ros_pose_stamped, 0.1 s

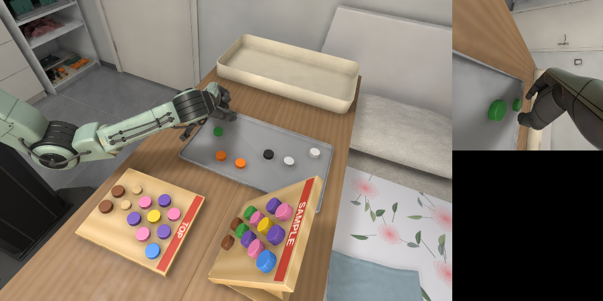R 558 489 39, 52 55 -66, -71 71 3, 23, tips 19 27 149, 20 86 150, 8 52 89, -14 49 80. Base. Camera 768 -104 574, -21 61 -76, 92 39 5
pose: {position: {x: 0.5575, y: 0.4886, z: 0.0392}, orientation: {x: -0.344, y: 0.843, z: 0.171, w: 0.376}}
gripper: {position: 0.0230}
thumb: {thumb_x: 0.0193, thumb_y: 0.0269, thumb_z: 0.1487}
index: {index_x: 0.0200, index_y: 0.0857, index_z: 0.1498}
middle: {middle_x: 0.0082, middle_y: 0.0523, middle_z: 0.0894}
ring: {ring_x: -0.0135, ring_y: 0.0486, ring_z: 0.0799}
base: {forward: 0.0000, left: 0.0000, turn_left: 0.000}

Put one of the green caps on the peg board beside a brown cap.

pose: {position: {x: 0.5576, y: 0.4896, z: 0.0352}, orientation: {x: -0.343, y: 0.843, z: 0.172, w: 0.377}}
gripper: {position: 0.0238}
thumb: {thumb_x: 0.0194, thumb_y: 0.0267, thumb_z: 0.1487}
index: {index_x: 0.0198, index_y: 0.0858, index_z: 0.1498}
middle: {middle_x: 0.0081, middle_y: 0.0522, middle_z: 0.0888}
ring: {ring_x: -0.0134, ring_y: 0.0486, ring_z: 0.0795}
